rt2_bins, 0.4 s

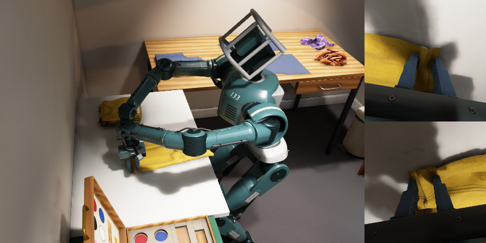R 565 -42 17, 2 2 -100, -100 -6 -2, 25. L 561 87 16, 0 1 -100, 100 5 0, 25. Base. Camera 617 1120 1100, -20 -76 -63, -97 22 4

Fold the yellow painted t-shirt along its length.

0 126 128 128 128 128 128 212 126 128 128 129 129 128 213 128 128 128
